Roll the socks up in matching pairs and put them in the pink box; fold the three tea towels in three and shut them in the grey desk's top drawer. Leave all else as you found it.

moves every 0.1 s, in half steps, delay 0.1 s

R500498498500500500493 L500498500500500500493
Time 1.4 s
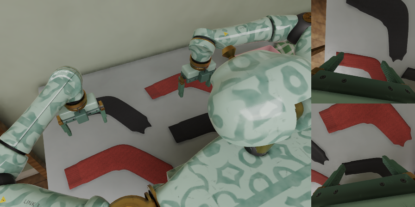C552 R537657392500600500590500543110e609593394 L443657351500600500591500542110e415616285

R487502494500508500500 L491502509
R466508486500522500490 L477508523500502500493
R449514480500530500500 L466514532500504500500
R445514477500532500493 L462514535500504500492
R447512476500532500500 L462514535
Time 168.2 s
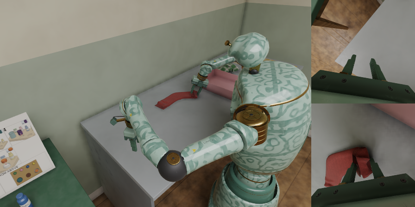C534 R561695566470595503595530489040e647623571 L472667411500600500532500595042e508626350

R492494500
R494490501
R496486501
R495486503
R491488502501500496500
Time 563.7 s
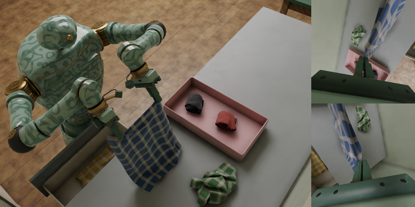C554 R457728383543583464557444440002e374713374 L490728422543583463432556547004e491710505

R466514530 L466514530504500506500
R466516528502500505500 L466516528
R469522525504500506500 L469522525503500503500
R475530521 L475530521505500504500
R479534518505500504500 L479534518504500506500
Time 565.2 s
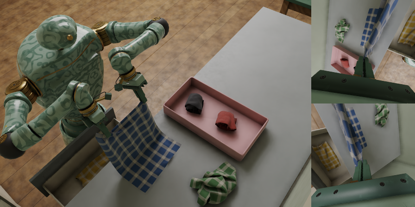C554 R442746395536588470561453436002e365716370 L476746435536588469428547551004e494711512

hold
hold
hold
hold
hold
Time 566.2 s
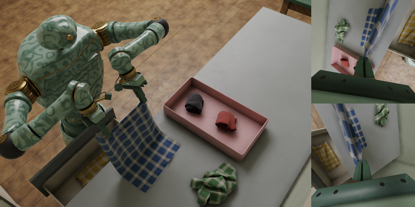C554 R442746395536588470561453436002e365716370 L476746435536588469428547551004e494711512

R512558490505500508500e516540497 L512558492505500508500
R512556492505500508500 L512556492505500508500
R509552493506500507500 L509554493506500507500
R510554491506500507500 L510554491506500507500
R513554488506500507500 L513554488505500508500
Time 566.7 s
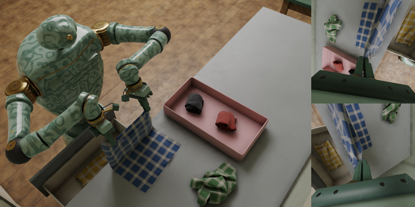C554 R445762392529592475565462434002e369727369 L479762432529592475424538553004e496723509

R516552487506500507500 L518552485506500507500
R516550485504500506500 L518552485506500507500
R517550483504500506500 L518550485504500506500
R519550484504500506500 L518550485504500506500e498546489
R516550487504500506500 L515550488504500506500
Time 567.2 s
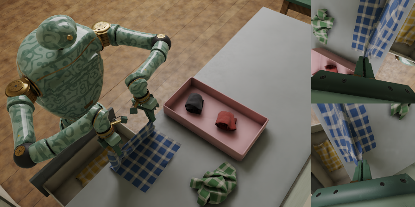C554 R450774388524595480566469432002e371735369 L483774428524595479422531555004e496731507

R500546500505500504500 L500546500504500506500
R484542515505500504500 L484542513503500503500
R473538522503500503500 L475538523503500503500
R472540524504500506500 L472540524503500503500
R473542522504500506500 L475542523504500506500
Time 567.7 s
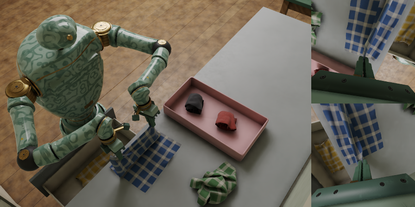C554 R447787391520597483567474431002e371742370 L481787431519597483421525556004e496740507

R475542523504500506500 L475540521504500506500
R475540523504500506500e489528500 L475540523504500506500
R472540524504500506500 L472540524505500504500
R469536527503500503500 L469538527505500504500
R466534530503500503500 L464534529503500503500
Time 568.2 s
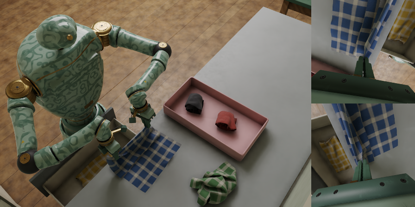C554 R441797396516598486569479430002e368748370 L475797436515598487420520557004e496745509

R462532533504500506500 L462532533503500503500
R466530530503500503510 L466530530503500503506
R476518519501500503508 L478518520
hold
hold
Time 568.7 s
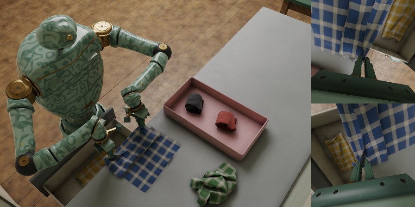C554 R433804402513598488569482430010e365752369 L467804442513598489420517557010e496749511

R500498500502500501510 L500498500500500500510
hold
R500498500500500500500 L500496500
hold
R499498502500500500510 L500498500500500500510
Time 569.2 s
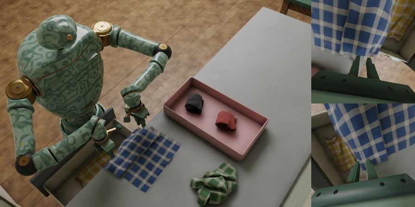C554 R434804402513599489569483430020e365751369 L467804442513598489420517557020e496749511

hold
L497498501
R500498500
hold
hold
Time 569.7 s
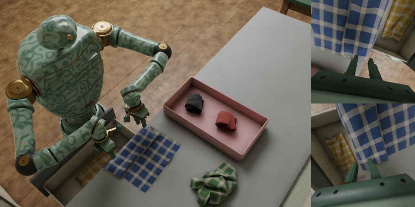C554 R434803402513599489569483429030e365751369 L467803442513598489420517557030e496748511

hold
R503472492500496500506 L508472501501502503506
R506444485501492503512 L519444501503504503512
R508430479500490504500 L523430502503504503500
R510438478502490505500 L525438501505504504500
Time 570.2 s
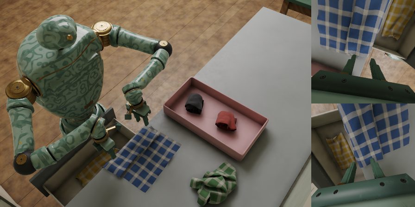C554 R434796400512599490572484432042e365748369 L470796442512599490421515559042e497745512

R528466465502492505500 L541466487505502504500
R545496453502494505500 L555496473505500504500e497510490
R556514446502496505500 L564514466505498504500
R559514445503496503500 L566514465503500503500
R556512446503496503500 L564512466503500503500
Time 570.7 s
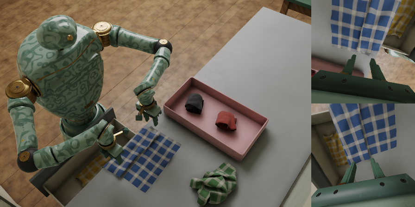C554 R446792388508600494577490436042e372745370 L484792436507600494421509560042e497742509

R556514446503496503500 L564514466503498503500
R557516444503496503500 L564516466503498503500
R559516443501496503500 L564516464501500503500
R557514444501494503500 L564514464501500503500
R553512449501496503500 L561512467501498503500
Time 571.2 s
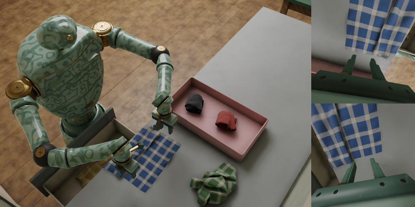C554 R461796373504600498580496440042e386747378 L501796426503600498420504560042e492745500

R533508468499498502500 L539508480
hold
hold
L497498501501500498500
hold
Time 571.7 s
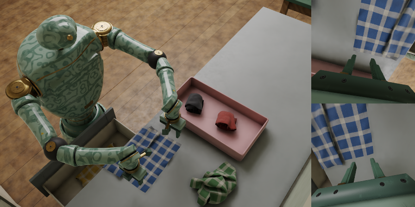C554 R465797369503600498580496440042e392746382 L506797424502600498419503559042e490745496

hold
R507516498 L502514494
R514532497502500501500 L505530491499500502500
R517542495503502503500 L507542488501500503500
R516540497 L507540488501500503500
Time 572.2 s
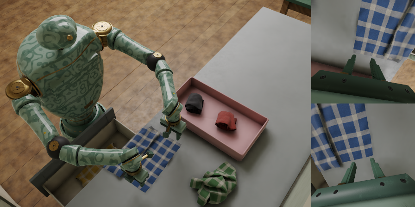C554 R467803369502600499580498440042e395749385 L507802422501600499420502559042e488748493

R518538498501502503500 L505538487
R516538497 L506536489502500501500
R511536498 L505536493
R503534499 L499534497
R500520500 L498520499
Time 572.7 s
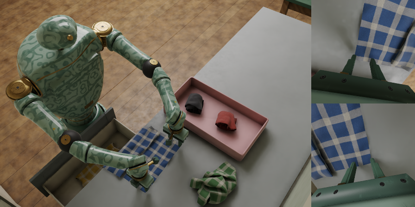C554 R471813368500600500579500439042e402751393 L508812420500600500420499559042e483752487

hold
R500498500500500500500
R499498502
hold
hold
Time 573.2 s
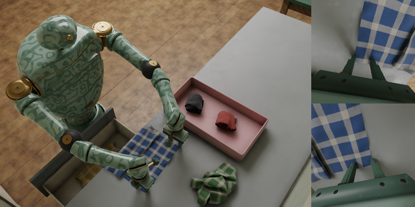C554 R471814368500600500579500439042e403752393 L508813420500600500420500559042e482753487

R497498503 L497500501
R493498506 L497500503
hold
hold
hold
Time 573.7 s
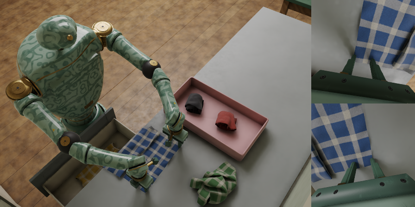C554 R470814369500600500579500439042e401752391 L508814420500600500420500559042e483753488

hold
R497502501 L497502501
R497504501 L497504501
R498506499 L500504500
R500506500 L500504500
R500508500 L500506500
R500510500500500500495 L499506502500500500495
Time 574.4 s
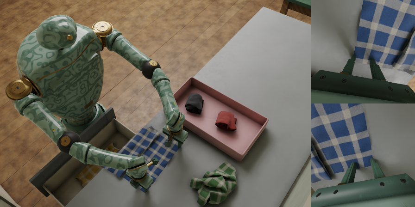C554 R470814369500600500579500439042e401753392 L508814420500600500420500560042e483753488

R497508501
R497508503500500500490 L497504503500500500495
R494508504 L496506505
R494508504500500500496 L494506504500500500495
R492506504 L494506504
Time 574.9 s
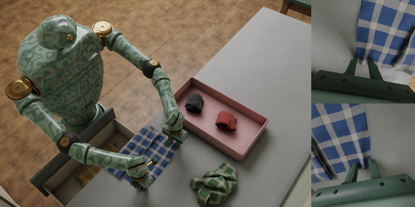C554 R469814369500600500579500439027e400753390 L507814420500600499420501560027e484754489

R492506504500500500495 L496504505500500500495
R492506504 L495504507
R494508504502500501495 L496504505502500501494
R494506504 L494506504
R494506504500500500494 L494504504500500500495
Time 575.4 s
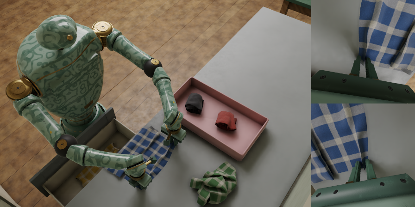C554 R468814370501600500579500439016e398754389 L506814421500600500420500560016e484754490

R492506504 L494504504
R492506504499500502497 L494506504500500500497
R492508504 L494504504
R494506504 L493504506502500501495
R492506504
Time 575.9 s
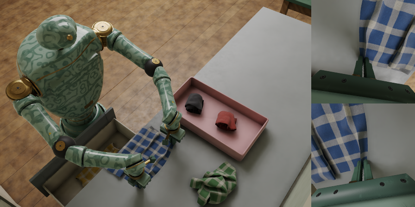C554 R467814371500600500579499439006e396755387 L505814422501600500420501560002e486754492

R492508504 L494506504
L495506502499500502500
L497504503
R497506501
hold
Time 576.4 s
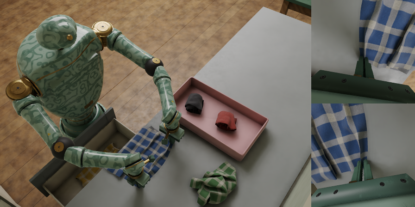C554 R466814371500600500579499439006e395755386 L504814423500600500420500560002e486755493

hold
hold
R495488502500500500500 L499486502499500497500
R495470502499498497500 L499468504
R495454502498498495495 L499452504497500497500
R494450504497498497500 L495448502498500495500
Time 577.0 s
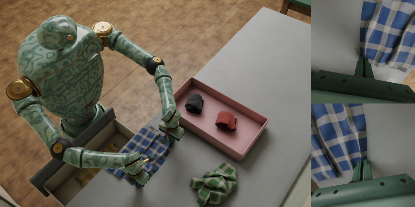C554 R466811372502600499580498440004e392754384 L504810423501600499420502560002e488752495

R491446501495498496500 L494446504498498495500
R490442503495500496500 L492442505498498493500
R489438502493500495500 L489438507498500493500
R488436504493500495500 L488436504498500493500
R488436504493500495500 L488436504498500493500
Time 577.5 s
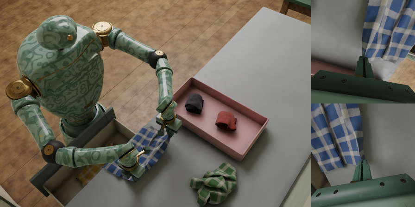C554 R463796372506600494580492441002e387747379 L502795424507600496420508559002e492745498

R488436504495500496500 L490438505499500491500
R488436504494500498500 L490436505499500491500
R486438503492500497500 L490436505498500493500
R488438504493500495500 L490436505498500493500
R488438504493500495500 L487438506498500493500
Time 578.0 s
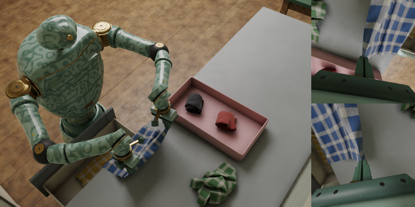C554 R461781373509599488580486441002e384740376 L500781425514599495420514559002e493737500

R482442508495500496500 L479442511498498493500
R475446514496500499500 L472446517498496495500
R473448516496498499500 L469448521500496496500
R473448516496498499500 L468448518500498496500
R473448516496498499500 L468448518500498496500
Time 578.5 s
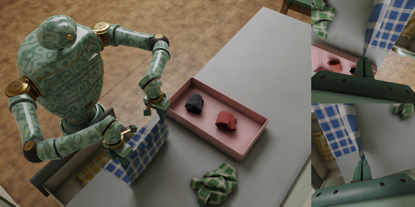C554 R456766375512598484579481442002e380731373 L494766428520598493420520557002e493726502

R473448516497496497500 L467448520500496496500
R473448516 L467448520
R473448516496498499500 L467448520501496496500
R473448516496498499500 L467448520500496496500
R472448517496498499500 L467448520500496496500
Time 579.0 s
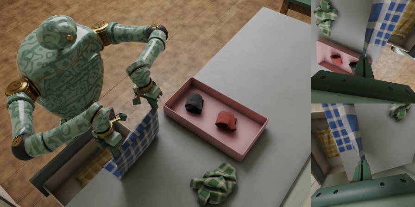C554 R448752380515597480580477445002e373720372 L485751434524597494419524554002e491711506

R472448517497498497500 L467448520500496496500
R473448516497498497500 L468448518
R474450514496496499500 L468448518500498496500
R473448516496496499500 L467448520500496496500
R473448516496498499500 L467448520500496496500
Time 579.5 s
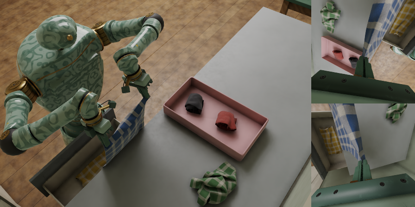C554 R441739383518596478581473448002e367710372 L477738439528596494419527552002e487698509

R475450514496498499500 L470450519499496497500
R484470509 L481468512499498497500
R494488504
R500500500500500500500 L500500500
hold
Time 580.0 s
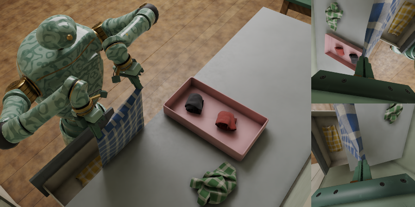C554 R437731386519595476582471450002e364705373 L472730442530595494419529550002e483692510

hold
hold
hold
hold
hold
